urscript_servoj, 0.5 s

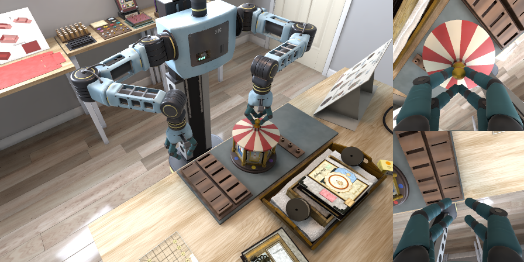R joints 98 81 -101 124 -91 87 -39, 385 -322 180, 0 0 -100, -15 -99 0, 22, tips 19 -19 131, 19 19 131, -19 19 131, -19 -19 131. L joints 87 15 -85 92 -93 95 -57, 440 -13 207, 0 0 -100, -70 -72 0, 10, tips 19 13 130, 19 -13 130, -19 -4 130, -19 5 130. Torso joints 686. Base. Camera 932 -556 870, -62 34 -71, 54 84 -7
servoj([1.7132, 1.4209, -1.7633, 2.1565, -1.5818, 1.5160, -0.6847]) # right
rq_move(204) # right
set_thumb([0.019, -0.019, 0.131]) # right
set_index([0.019, 0.019, 0.131]) # right
set_middle([-0.019, 0.019, 0.131]) # right
set_ring([-0.019, -0.019, 0.131]) # right
servoj([1.5254, 0.2542, -1.4769, 1.6040, -1.6156, 1.6522, -0.9973]) # left
rq_move(232) # left
set_thumb([0.019, 0.013, 0.130]) # left
set_index([0.019, -0.013, 0.130]) # left
set_middle([-0.019, -0.004, 0.130]) # left
set_ring([-0.019, 0.005, 0.130]) # left
set_torso([0.686])
set_base([0.000, 0.000, 0.0000])

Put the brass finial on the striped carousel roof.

servoj([1.7136, 1.4204, -1.7630, 2.1571, -1.5816, 1.5168, -0.6836]) # right
set_index([0.019, 0.020, 0.131]) # right
set_ring([-0.019, -0.020, 0.131]) # right
servoj([1.5366, 0.2447, -1.4907, 1.5177, -1.6061, 1.6372, -2.2711]) # left
rq_move(255) # left
set_thumb([0.019, -0.013, 0.115]) # left
set_index([0.019, 0.026, 0.101]) # left
set_middle([-0.019, 0.032, 0.098]) # left
set_ring([-0.019, -0.032, 0.099]) # left
